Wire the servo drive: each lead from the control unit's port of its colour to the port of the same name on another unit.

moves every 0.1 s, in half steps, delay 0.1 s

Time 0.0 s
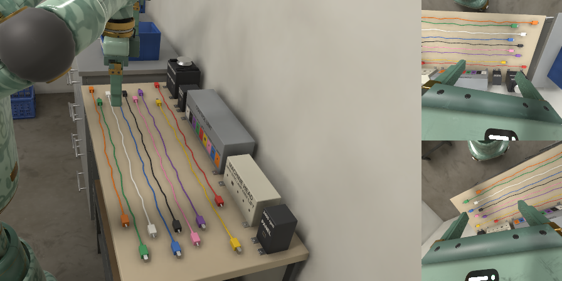C533 R467599440500600500483500598110e457549368 L457597543499600499483500599110e394567566

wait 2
L500502500
L502506498500498498500
R498498500 L504510498498496496500
L506514500498496496500
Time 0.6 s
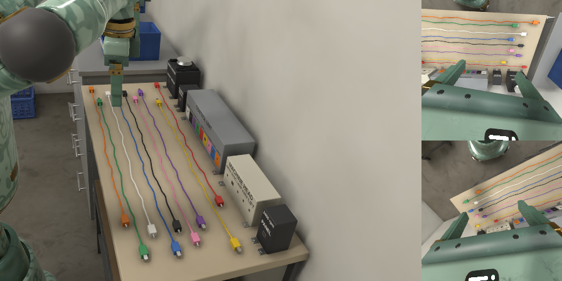C533 R467599440500600500483500598110e457549368 L457598542500600499482501598110e394567566

L506518500498496494500e492508505
L510522499499494492500e490506505
L514524499497494490500e489512507
L516528499497494488500e489520509
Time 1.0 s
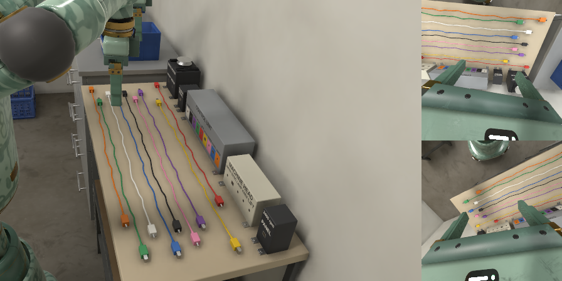C533 R466598440500600500483500598110e457549368 L460603542505600498478503598110e393569567

L520532499497494484500e489522509
L524532500497494480500e487522509
L528532502497496478500e481522511
L530532502498498474500e479522511
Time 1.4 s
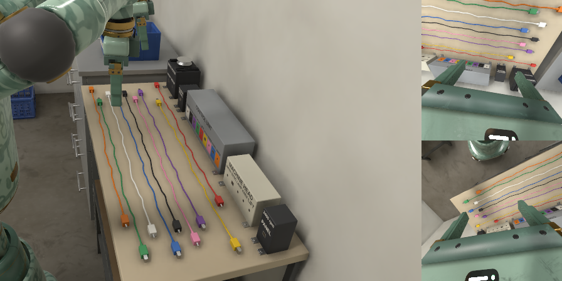C533 R467598440500600500483500598110e457549368 L465610542518598496474508596110e390573569

L534532500500500470500
L538530501500502468500
L540526499500504464500
L540518497503508460500
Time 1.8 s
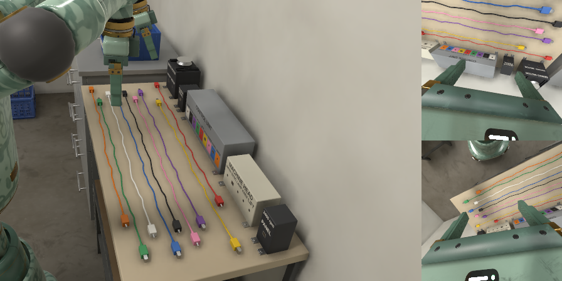C533 R467598440500600500483500598110e457549368 L472617543539592496477514596110e386579571

L539510493505512456500e467524508
L535500488505516452500e463522510
L531490482508522448500
L530476476514528445500
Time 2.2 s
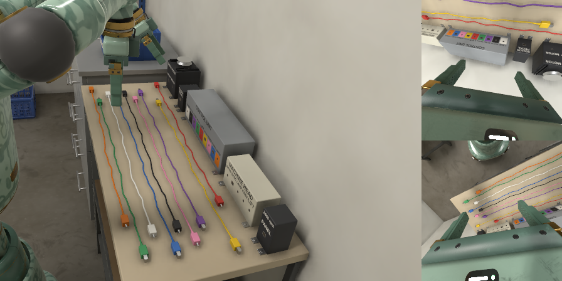C533 R467598440500600500483500598110e457549368 L481618541566574493492516598110e380584573

L528454472522532439500
L524428470531538434500
L516408469543540431500
L504396466555540428500
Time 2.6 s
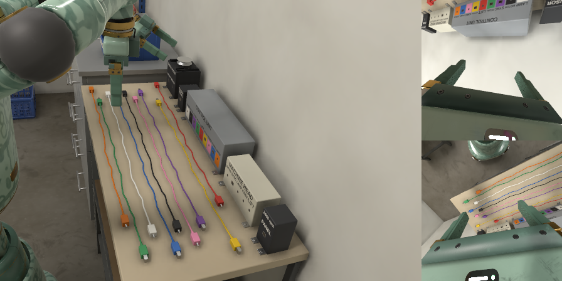C533 R467598440500600500483500598110e457549368 L487607535590540484521493598110e373589574

L491394457563542426500
L474398446569542425500
L456412435573542425500
L441432428577542427500
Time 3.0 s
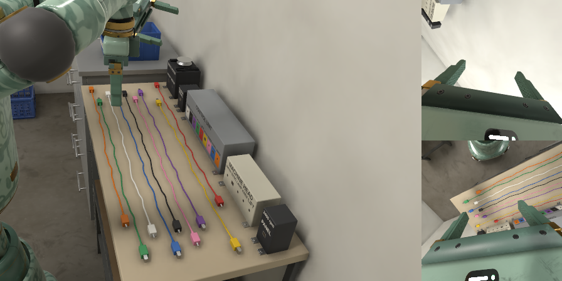C533 R467598440500600500483500598110e457549368 L484585524593501464528436572110e368591574

L427454423581542431500
L417478422581544433500
L411506426583544435500
L408532436584544440500
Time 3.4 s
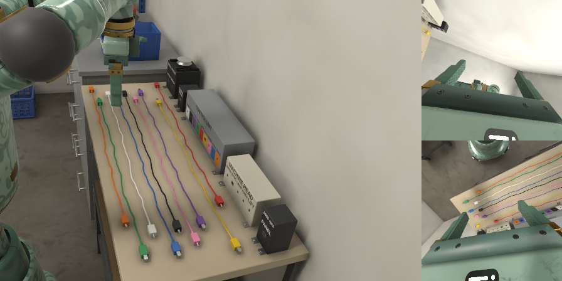C533 R467598440500600500483500598110e457549368 L468578508573489432499401515110e363592573

L409554448586544444500
L414576462586546450500
L417590480583546458500
L424598501583546464500
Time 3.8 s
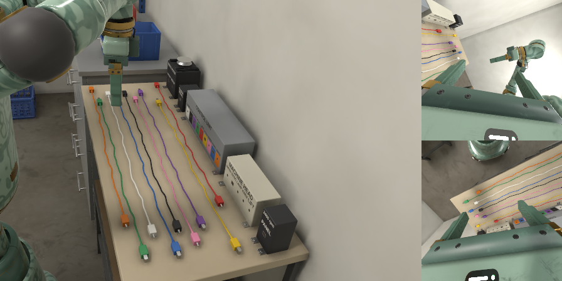C533 R466598440500600500483500598110e457549368 L448591498547515413457418463110e358592573

L430602521580544469500
L435602542578542475500
L440596556577540483500
L447586571575538489500
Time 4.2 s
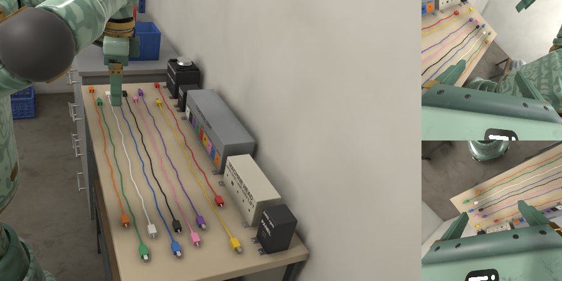C533 R467598440500600500483500598110e457549368 L433613504527557422427459445110e353592572

L450574581571534495500
L454562587564530498500
L456548589560526504500
L458536589558522508500
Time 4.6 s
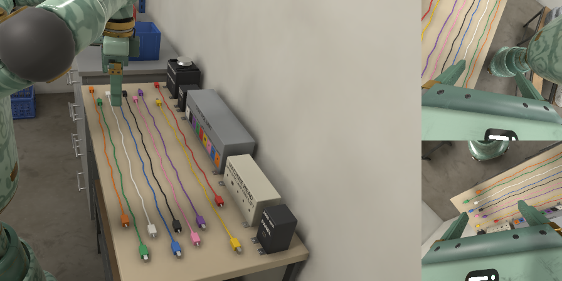C533 R467598440500600500483500598110e457549368 L423629521514587454413489452110e349591570

L462524586553518510500
L465514580549514509500
L465506576543510511500
L465498570539508513500e492496497
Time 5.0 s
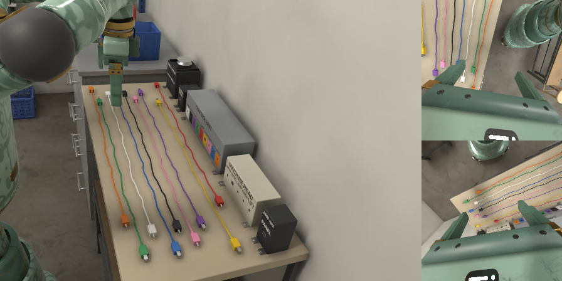C533 R467598440500600500483500598110e457549368 L414634539504599488408499461110e345589569

L468494560535506512500e496498498
L472492552529504510500e492500497
L475490546525502510500e492496497
L477488539523500510500e494494500
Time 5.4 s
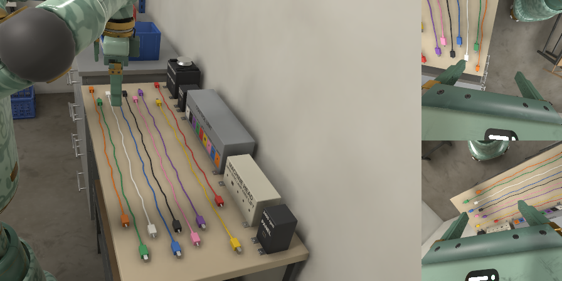C533 R467598440500600500483500598110e457549368 L408633552496599511407500464110e343588568

L480488531520500507500e496494498
L484488525516498505500e496496498
L487490521514498505500e500494498
L487494515510500505500e500498498
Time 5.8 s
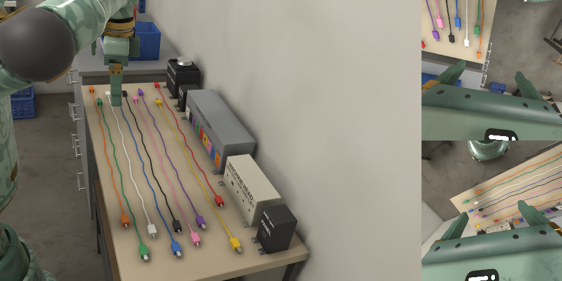C533 R467598440500600500483500598110e457549368 L404630558491596525407500464110e342587568

L491494511508500503500
L496494506
L496498502502500502500
hold
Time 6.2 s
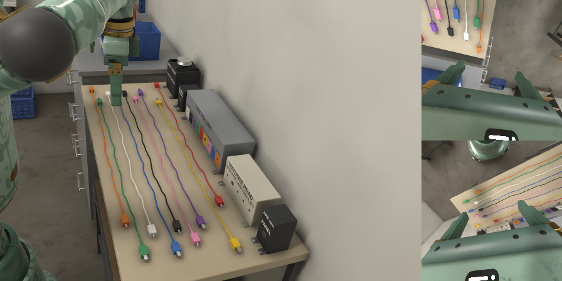C533 R466598440500600500483500598110e457549368 L402629560489595529407500464110e341586568

hold
hold
B504498506
B510494516
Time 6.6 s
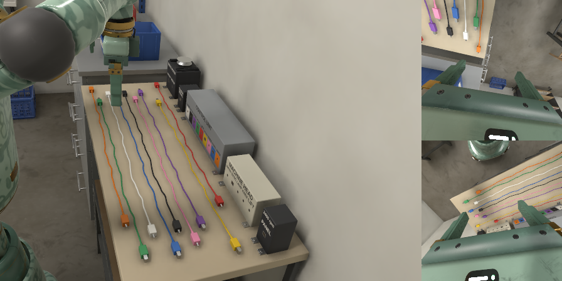C533 R467598440500600500483500598110e457549368 L402629560488595529407500464110e341586568

B516490527
R504502498 B521487535
B524486540
B525486540
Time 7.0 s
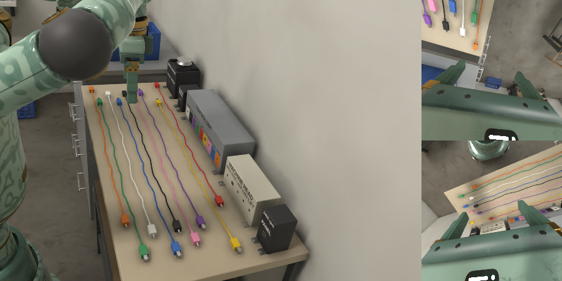C533 R474598445500600500474500597110e468549372 L399629560486595528410500456110e338586563

B522487536
B517489528
B511493518
hold
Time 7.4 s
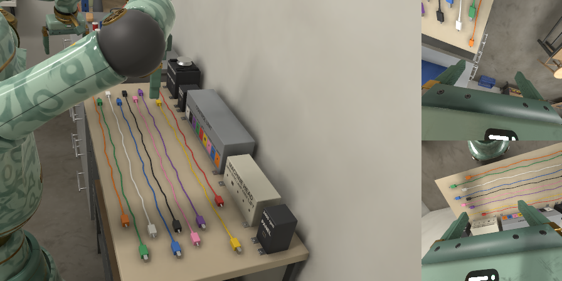C533 R482599453500600500465500594110e484549380 L396629559483595527415500447110e335586556

hold
hold
hold
hold
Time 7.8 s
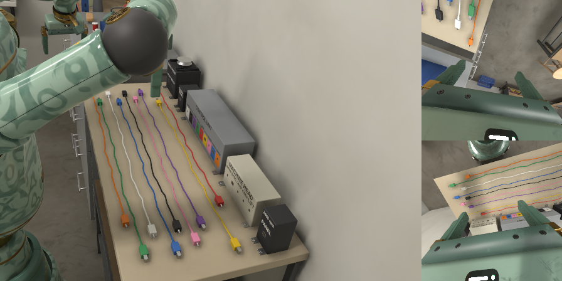C533 R482598453500600500464500593110e486549381 L396629560483595527416500446110e335586555

hold
hold
R498502498500502500500 L500500500
R498512496500508498500 L502506502
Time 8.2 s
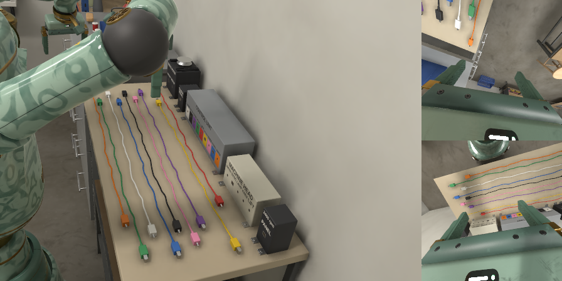C533 R482599453500600500464500593110e486549381 L396629560483595527416500447110e335586555

R499526492498516496500 L504516506500502500500
R499538488496524494500 L505522510500504500500e500496500
R497546484497530492500 L507526515500504500500e502494500
R496550478497534492500 L511526519500504500500
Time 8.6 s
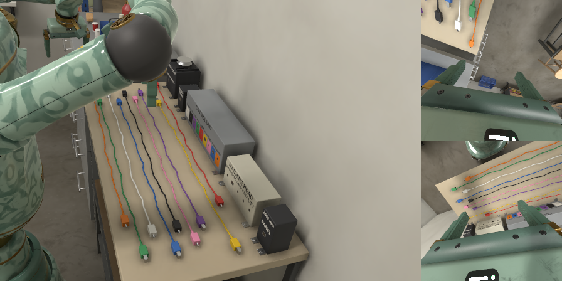C533 R482605452504600498478503597110e487550380 L397633561483595527415500448110e335586555

R496552474497534492500 L513526521500504500500
R494552472497534492500 L513526521500504500500
R492550471497534492483 L513524521502504500483
R492548471495534492500 L512524523502506498500
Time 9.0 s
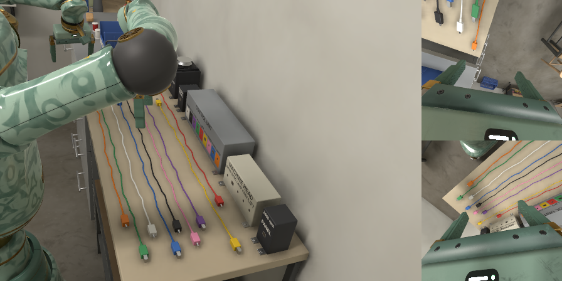C533 R481617446509599494504506600110e490554379 L400639566484595527413499451108e337586556

R492548469495534492477 L512524523500506498481
R492548469497534492500 L513524521500504500500
R492548467497534492482 L513524521500504500482
R492548467497534492500 L513526521502504500500
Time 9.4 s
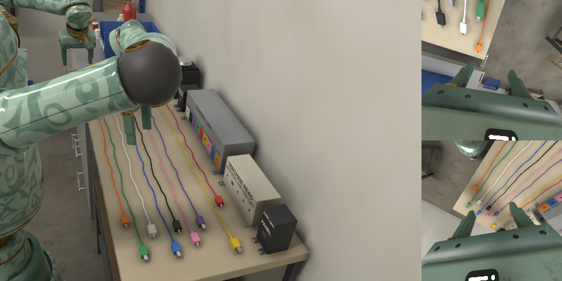C533 R480627439513598488530507595061e492558378 L402645571485595528411499454061e339587558

R492548467497536492482 L513526521502504500482
R492546467495536492500 L513526521500506500500
R492546467495534492487 L513526521500506500487
R490548467497534492500 L511526519500504498500
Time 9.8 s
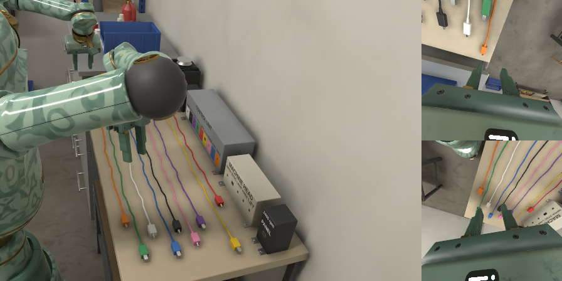C533 R478638432516597481554508584028e494563378 L405651576486595528410499457027e342588559

R490548467497534492500 L511526519500504498500
R492548469497534492500 L509528517500504500500
R492550471495534492500 L509530517500504500500
R492550471495534492500 L509530517502504500500
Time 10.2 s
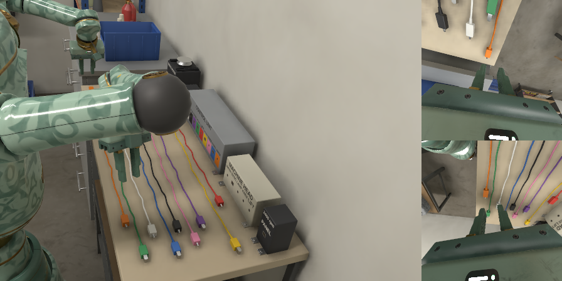C533 R476649426516595474574506567026e496570378 L408657580487595528409499460026e344589561

R492548473497534492500 L509530513502506500500
R492548475497532492500 L507530511
R493544480497530492500 L503528508500504500500
R495538486498522494500 L502522506
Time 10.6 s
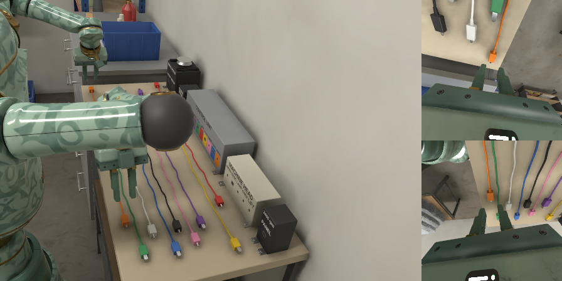C533 R475660420514594468589502546026e498578380 L409664583487595529407499462026e347591562

R497532492498514496500 L502516502
R498518496 L500508500
R500504498500502500500
hold
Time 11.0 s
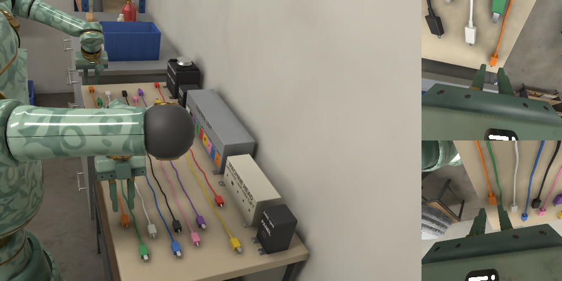C533 R475665419514593465593500537026e499583381 L410667583488595529407499463026e349592563

hold
R498500500
hold
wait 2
R504518500 L498518498500502498500
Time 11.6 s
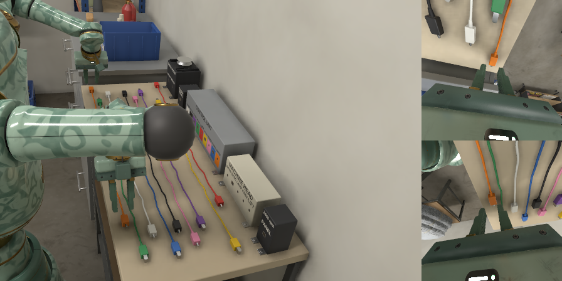C533 R475665419513593465593500537026e499584380 L410667583488595529407500463026e349592563

R506538502500502498500 L498536496
R504542502 L498538496
R502532502 L500528498
R500516500 L500516498
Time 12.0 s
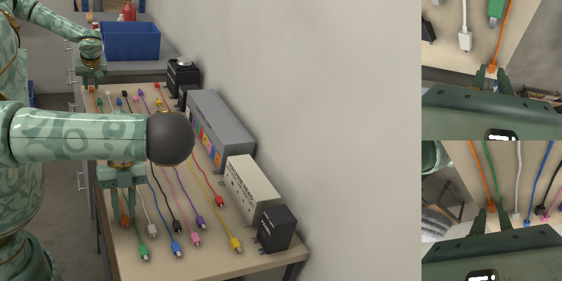C533 R476673419514593465593500536026e499588382 L409673583489595530407500464026e350592563

hold
hold
R498500498500500500474 L500498500500502500474
hold
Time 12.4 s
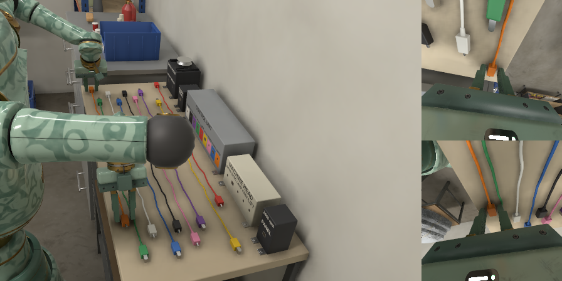C533 R476674419514593465593500536026e499589383 L410675583489595530407500464025e350593563

R500500500 L498498500500500500500
hold
hold
hold
R502480500502498500500 L506476494
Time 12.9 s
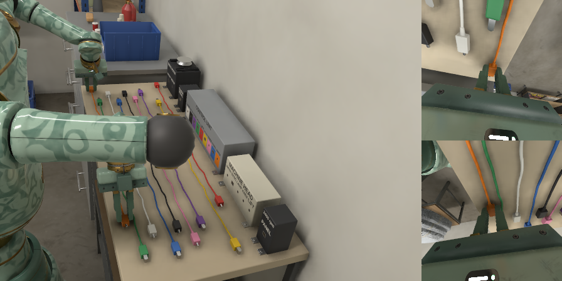C533 R476674419514593465593500536016e499589383 L409675583489595530406500465016e350593563

R504462500502492500500 L515452485500502500500
R510454501500482500500 L530438466500512500500
R516454503498474500500 L548440449500524500500
R524454506500468500500 L564448436500532500500
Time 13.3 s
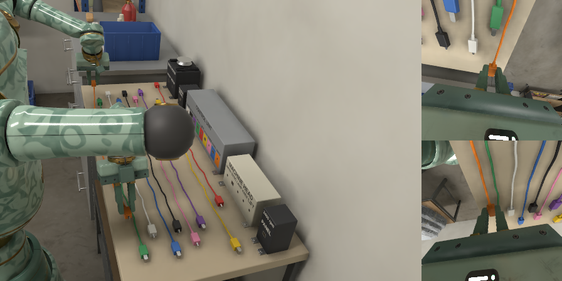C533 R477666420517593467589500545016e499584381 L414664578491595530404501471016e350592563

R532456506500466500500 L573458429498534500500
R538460507500466500500 L575466425500534500500
R540466509500466500500 L575472423500534500500e577514515
R543472511500466500500 L576478421500536500500
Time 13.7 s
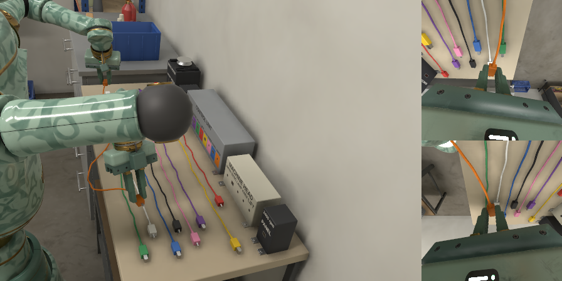C533 R484657421525593472575500566016e497574378 L430656563499595532400500496016e360596566

R547476511500468500500 L577480423500536500500
R549480511500468500500 L578486421500536500500
R549482513500466498500 L578486421498534500500
R549486511500466498500 L578490421498534500500
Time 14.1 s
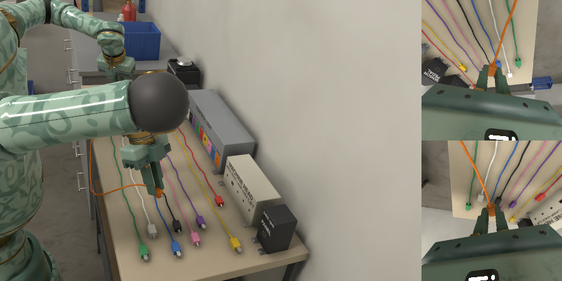C533 R495652424530593479556500583016e495568374 L447652546507595531403500523016e380598568

R551488512502466500500 L578492421500536500500
R551492513502466500500 L578494421500536500500
R551496513500466500500 L578496421500536498500e590494470
R551500513500466500500 L578498421500534498500e587490466
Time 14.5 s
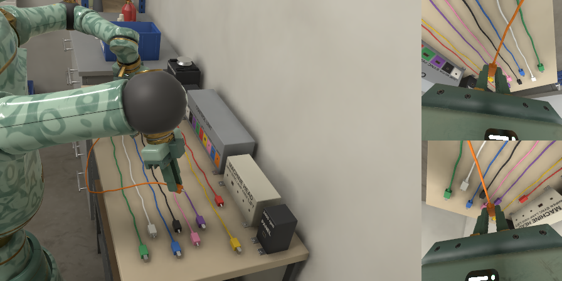C533 R506650427535593488533500594016e494566370 L464651529514595528412499547016e401599564

R549500513502466498500 L578500421498534498500e583492460
R549504513502466498500 L578502421498536500500e577500455
R549506513500466500500 L577504423500536500500e573494453
R549508515500466500500 L579506425500536498500e570490447
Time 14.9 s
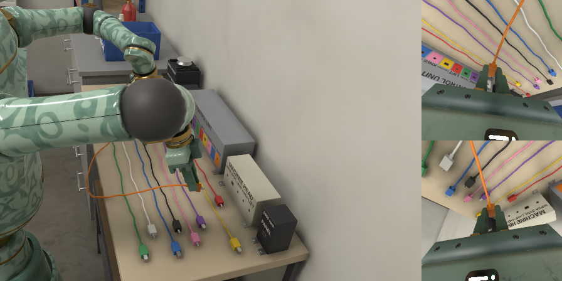C533 R517651430537593497508500600016e495567367 L481651513521595523427499569016e420598555

R547512515500468500500 L579508425498536498500
R545516513502468498500 L579512425498534498500
R543518513502466498500 L579518429500534498500
R541520513500468500500 L577522435500534498500
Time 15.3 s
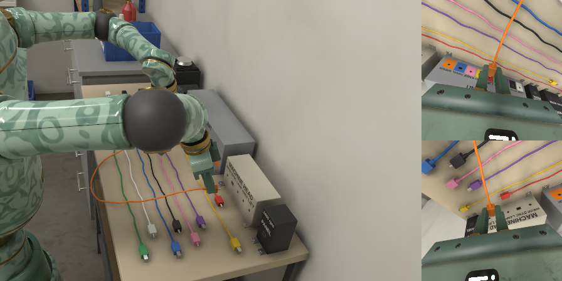C533 R527654433537593506483500599016e496570366 L499654497526595517448500585016e435597543

R535522512500472500500 L570526447498530500500
R525524512500480500500 L554528466498518500500
R519522509502488500500 L537526482500508498500
R512512505502494498500 L518518495
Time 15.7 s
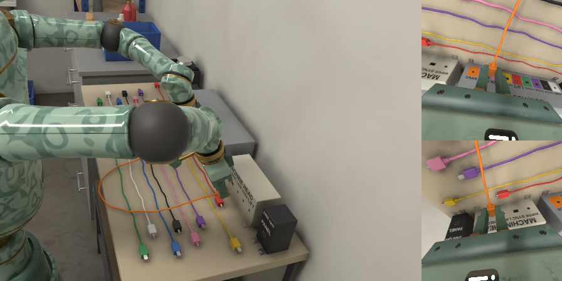C533 R535660436534593513465500594016e497575367 L512659486528595511464500593016e444600530

hold
hold
hold
hold
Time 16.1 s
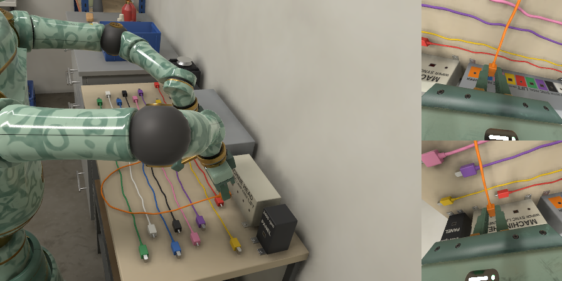C533 R536661436535593514464500593016e497577367 L514661486529595511464500593016e445602528

hold
L514506475
L527514454
L531524456e519524449
L530528478e513526461
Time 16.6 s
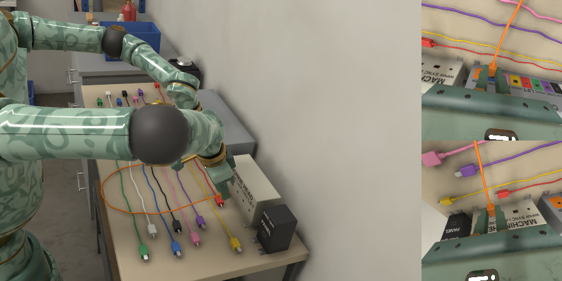C533 R536660436535593514464500593016e497577367 L517663481529595511464500593016e448602523

L526520496e508512474
L522504505498500498500e507500484
L516498507e505492492
R498500500 L516498505e505490490
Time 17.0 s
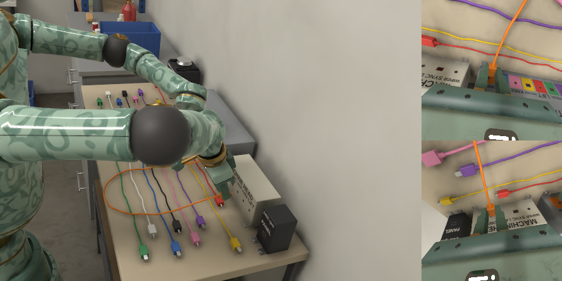C533 R536660436535593514464500593016e497577367 L523667479529595511464500593016e450606516

L518498507500500498500
L523498510502500496500
L527498514
L531498516502500494500
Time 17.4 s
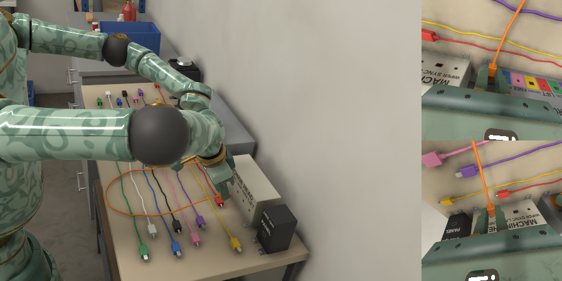C533 R535660436535593514464500593016e497577367 L526667480529595511464501593016e451604514

L525498514503500490500
L525498512505498488500
L515498509503498492500
L506498506502500496500
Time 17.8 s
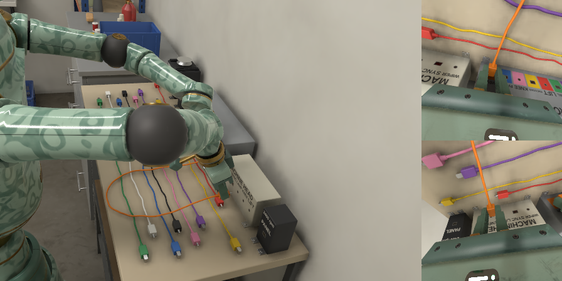C533 R535660436535593514464500593016e497577367 L527667480529595511464500593016e452604512

L504498504
L504498504500500498500
hold
hold
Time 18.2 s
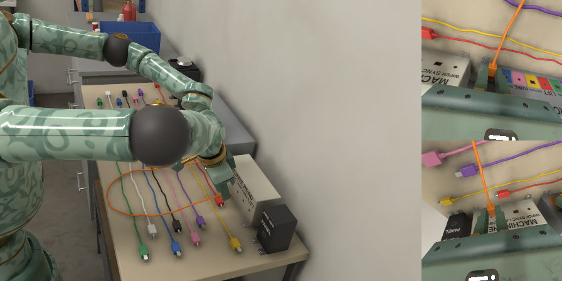C533 R535661436535593514464500593016e497577367 L527667480529595511464500593016e452604513

L502498502
L498498500
L496500498
L496498498500500500500
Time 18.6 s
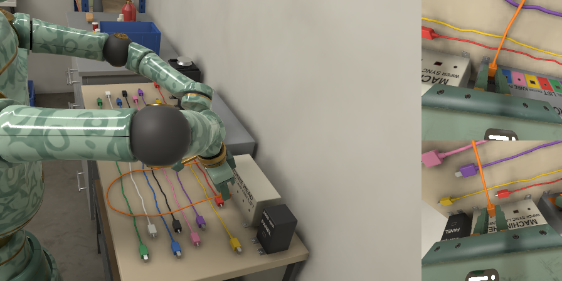C533 R536661436535593514464500593016e497577367 L527667480530595511464500593016e451604514

hold
hold
L496500498500500500510
L496500498500500500509
L498498500
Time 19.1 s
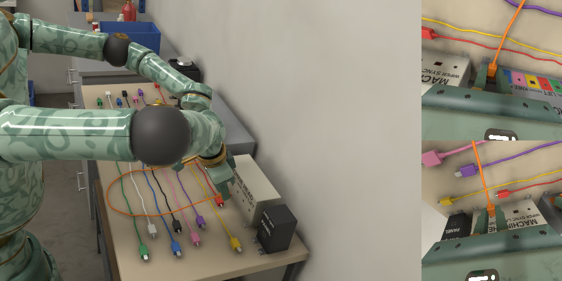C533 R536661436535593514464500593016e497577367 L526667480530595511464500593026e451604514

hold
L496490500
L492474497
R496498506 L482462503
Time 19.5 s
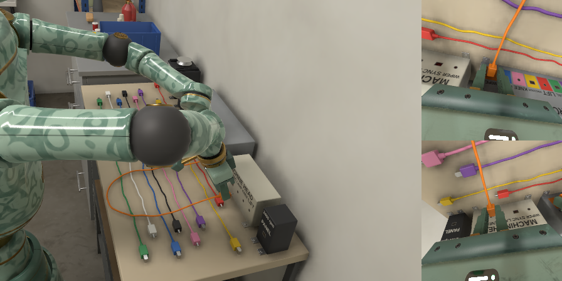C533 R536661436535593514464500593016e497577367 L526667480530595511464500593025e451604514

R493498516 L471460514
R490498525 L464466530
R488498529 L461474549
R486500531 L460482563
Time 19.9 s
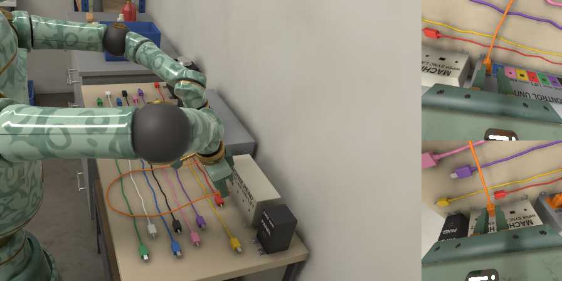C533 R534661439535593514464500593016e498577369 L521659483530595511464500593025e449598522

R486500533 L459486569e461496568
R488498531 L464490564
R490498523 L473494550
R493498514 L484498533
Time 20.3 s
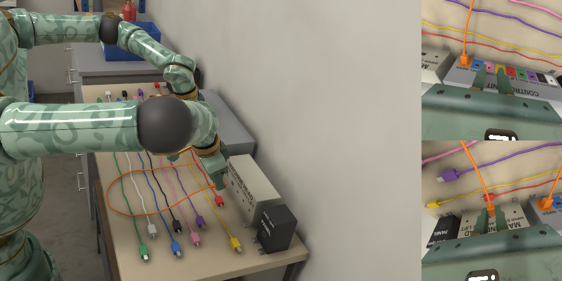C533 R532661446535593514464500593016e498577375 L512656497530595511464501593025e441597536

L493500514
R498500500
R498500500
hold
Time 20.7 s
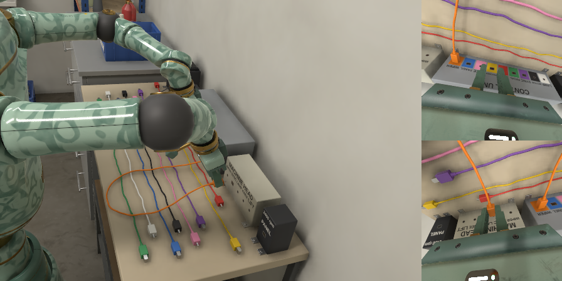C533 R531661448535593514464500593016e498577377 L510655501530595511464500593025e438596540

hold
hold
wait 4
R493498518
R487500537
